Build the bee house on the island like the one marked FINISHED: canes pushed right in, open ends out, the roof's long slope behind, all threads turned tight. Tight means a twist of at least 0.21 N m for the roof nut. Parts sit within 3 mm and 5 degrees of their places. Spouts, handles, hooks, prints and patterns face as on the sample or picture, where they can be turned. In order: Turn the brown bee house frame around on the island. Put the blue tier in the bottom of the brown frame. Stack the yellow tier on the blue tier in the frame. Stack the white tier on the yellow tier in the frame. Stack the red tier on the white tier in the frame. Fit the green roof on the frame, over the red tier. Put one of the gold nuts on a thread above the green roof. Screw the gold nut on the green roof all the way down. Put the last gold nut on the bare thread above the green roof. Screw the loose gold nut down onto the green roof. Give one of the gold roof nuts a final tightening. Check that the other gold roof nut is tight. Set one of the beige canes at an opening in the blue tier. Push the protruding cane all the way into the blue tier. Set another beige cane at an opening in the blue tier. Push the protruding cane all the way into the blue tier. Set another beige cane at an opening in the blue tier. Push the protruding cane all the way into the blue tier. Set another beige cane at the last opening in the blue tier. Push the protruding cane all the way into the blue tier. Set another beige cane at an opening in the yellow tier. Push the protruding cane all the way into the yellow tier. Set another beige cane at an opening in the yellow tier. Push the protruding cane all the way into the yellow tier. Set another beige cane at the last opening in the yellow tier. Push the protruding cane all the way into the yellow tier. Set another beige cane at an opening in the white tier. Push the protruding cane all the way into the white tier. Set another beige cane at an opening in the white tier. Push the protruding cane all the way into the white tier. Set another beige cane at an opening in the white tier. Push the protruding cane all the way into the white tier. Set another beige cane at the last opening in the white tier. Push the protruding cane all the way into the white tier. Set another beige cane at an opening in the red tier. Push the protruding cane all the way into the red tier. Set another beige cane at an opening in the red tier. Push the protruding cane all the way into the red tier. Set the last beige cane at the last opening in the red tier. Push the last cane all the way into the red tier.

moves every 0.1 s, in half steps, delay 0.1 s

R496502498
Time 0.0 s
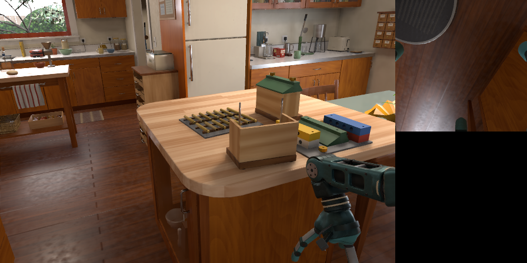C521 R584641384500600500473500596148t500416653i573542653m427542653e594558343

B500500503
B500500513
B500500526
B501500538
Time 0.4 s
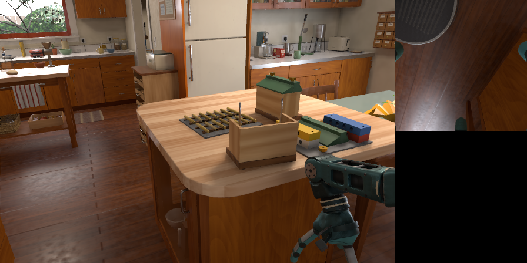C521 R581641384500600500470500595148t500416653i573542653m427542653e593558343

B501500549
B501500559
B501500566
R494502498 B501500571
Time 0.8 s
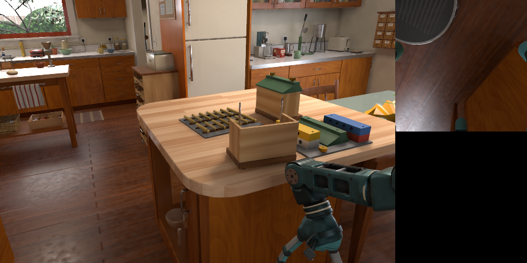C521 R568641379500600500454500589148t500416653i573542653m427542653e586558340

B501500575
B501500576
B501500576
B501500573
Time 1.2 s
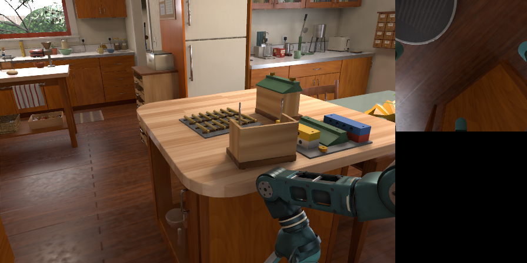C521 R552641368500600500435500576148t500416653i573542653m427542653e579558335

B501500568
B501500561
B501500552
B501500542
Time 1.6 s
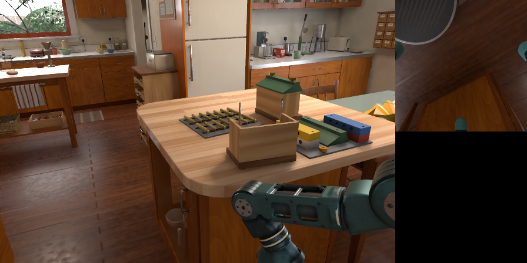C521 R541641358500600500422500562148t500416653i573542653m427542653e574558330

R498504500 B501500530
B500500518
B501500508
B507500507
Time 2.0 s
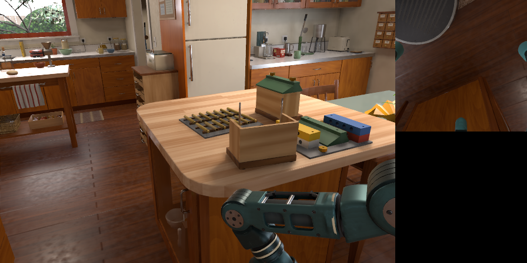C521 R538641354500600500418500557148t500416653i573542653m427542653e572558328

B517500516
R494504500 B528501529
B538501540
B547502548
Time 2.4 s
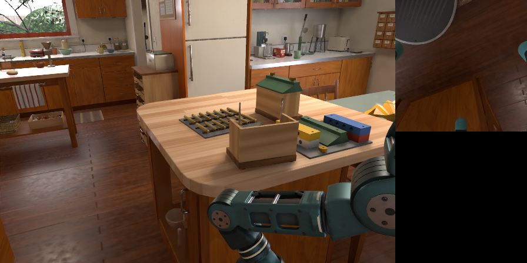C521 R526641354500600500414500551148t500416653i573542653m427542653e561558332

B554503556
B560503562
B564504564
R496502494 B566504568
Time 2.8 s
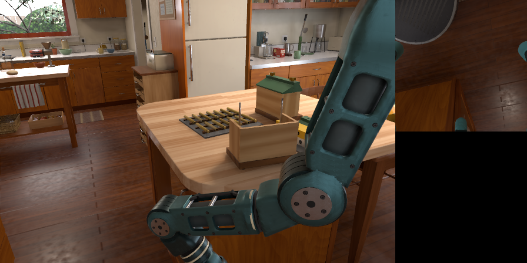C521 R496641352500600500406500534148t500416653i573542653m427542653e535558336

B567504569
B566504568
B564504566
B559504560
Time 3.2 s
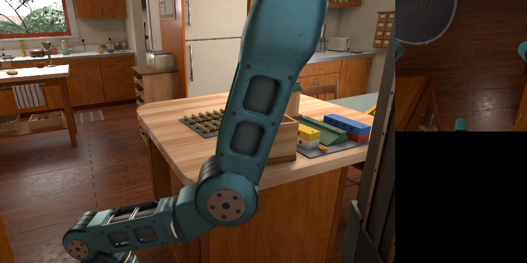C521 R463641343500600500401501514148t500416653i573542653m427542653e507558335

B554503553
B545502545
R504498496 B536502536
B526502527
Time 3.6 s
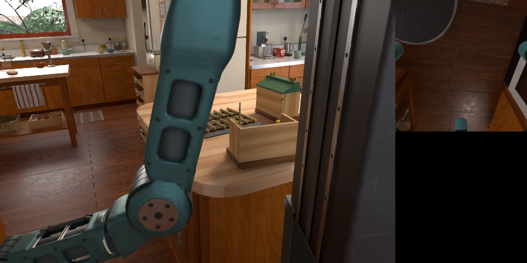C521 R443641332500600500400500500148t500416653i573542653m427542653e485558331

B516501516
hold
R506500498 B502501496
B505501489
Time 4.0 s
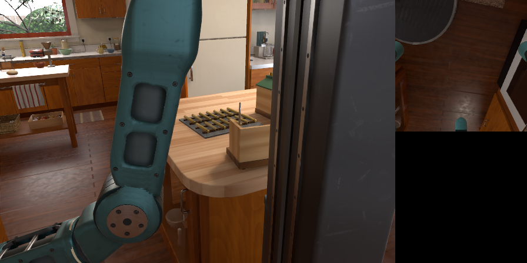C521 R438641330501600500400501497148t500416653i573542653m427542653e481558330

B509501481
B513501472
R490506498 B517500463
B522500455
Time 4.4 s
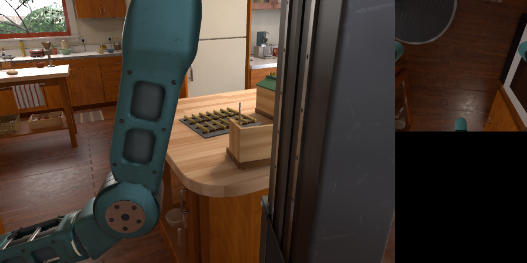C521 R433641336500600500400500505148t500416653i573542653m427542653e476558333

B524500449
B527499442
B530499434
R502502502 B532498428
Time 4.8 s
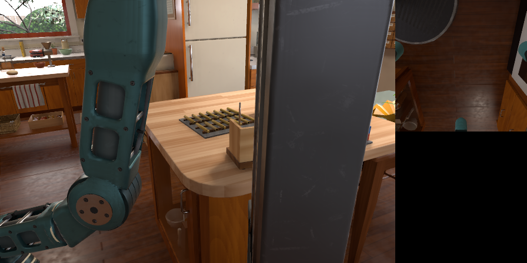C521 R423641350500600500402500520148t500416653i573542653m427542653e465558340

B534498423
B537497420
B539497417
R504500500 B540496415
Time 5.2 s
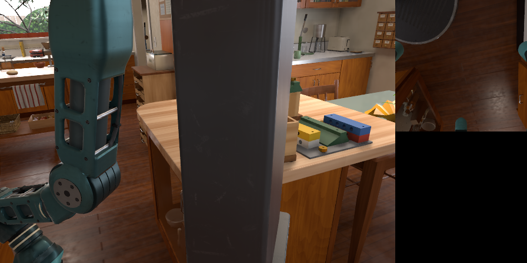C521 R413641372500600500409500541148t500416653i573542653m427542653e454558353

B540496413
B541496414
B542496415
B542496415
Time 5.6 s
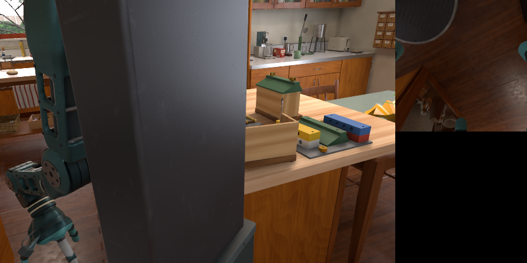C521 R409642399501600500422501563148t500416653i573542653m427542653e445558370

B541496416
B540496419
B538496423
B536496427
